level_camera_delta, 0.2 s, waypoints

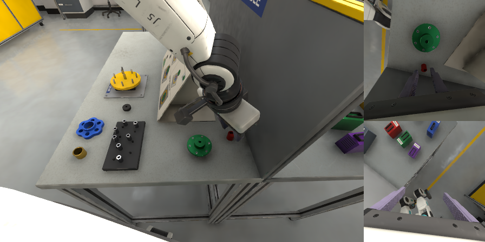R 391 157 63, 0 100 0, 57 0 -82, 128. L 142 346 262, 36 90 23, -54 0 84, 40. Base. Head 15 49. Camera 387, 0 76 65, 100 0 0

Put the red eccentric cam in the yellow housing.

R500500500 L500512500 B500500500
